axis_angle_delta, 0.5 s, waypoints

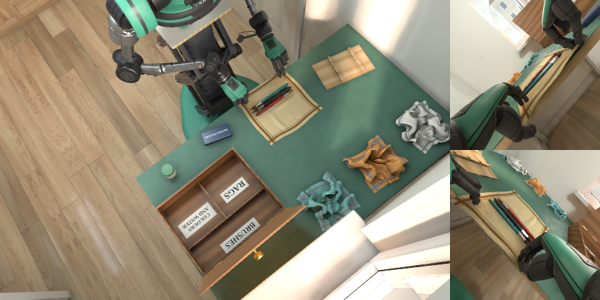R 305 -19 821, 1 -1 -100, 96 26 1, 0, tips 16 42 123, 24 55 125, 6 53 124, -10 43 56, -22 42 51. L 293 191 802, 50 2 -87, -84 27 -47, 49, tips 15 -15 124, 24 -79 125, 6 -79 125, -10 -41 66, -22 -39 59. Base. Camera 946 -360 2203, -34 11 -93, 59 80 -12

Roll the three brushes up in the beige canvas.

right position: 0.0 0.0 0.0; thumb: 0.1 0.7 -0.2; index: -0.1 -0.4 -0.1; middle: 0.0 -0.4 -0.2; ring: -0.1 0.0 0.0; little: 0.1 -0.1 0.0
left position: 2.0 0.1 0.0; rotation: 0.57 -0.80 0.18 0.3; thumb: 0.0 0.0 0.0; index: 0.0 0.0 0.0; middle: 0.0 0.0 0.0; ring: -0.1 0.0 -0.1; little: 0.0 0.0 0.0
base: 0.0 0.0 0.0
